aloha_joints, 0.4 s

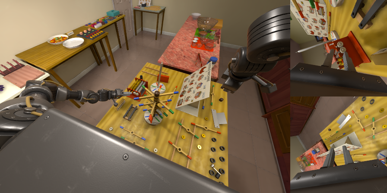R joints 129 16 -124 117 -74 0 116, 547 -223 420, 41 -29 -86, -81 32 -49, 26. L joints 40 63 -91 91 15 12 124, 532 339 109, 67 -62 -41, 4 58 -81, 30. Torso joints 933. Base. Head 22 54. Camera 118 28 759, 55 22 -81, 37 -93 0
[0.694, 1.100, -1.584, 1.583, 0.270, 0.207, 2.156, 0.27, 2.248, 0.277, -2.160, 2.042, -1.294, 0.009, 2.032, 0.23, 0.933, 0.000, 0.000, 0.000, 0.384, 0.942]

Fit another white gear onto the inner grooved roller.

[0.717, 1.122, -1.593, 1.604, 0.208, 0.223, 2.180, 0.35, 2.249, 0.277, -2.160, 2.042, -1.294, 0.008, 2.033, 0.23, 0.933, 0.000, 0.000, 0.000, 0.383, 0.942]
